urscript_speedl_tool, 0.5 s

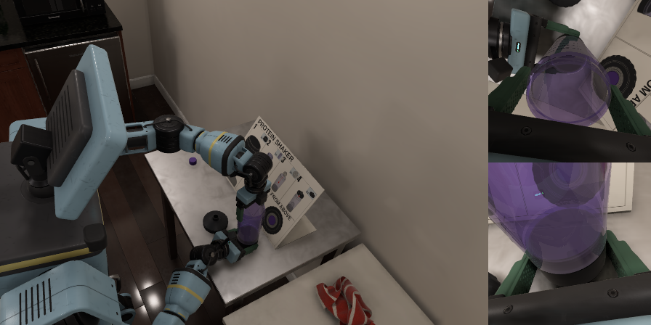R 107 1176 751, 71 38 59, 65 -1 -76, 79. L 107 1011 759, 0 100 0, 72 1 69, 92. Base. Camera 1191, 6 72 69, 100 -8 0

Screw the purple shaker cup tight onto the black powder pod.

speedl(in_tool([0.000, 0.000, 0.000, 0.00, 0.00, 0.00]), a=5) # right
rq_move(95) # right
speedl(in_tool([-0.001, 0.009, 0.002, 0.00, 0.01, 1.39]), a=5) # left
rq_move(64) # left
set_base([0.000, 0.000, 0.000])
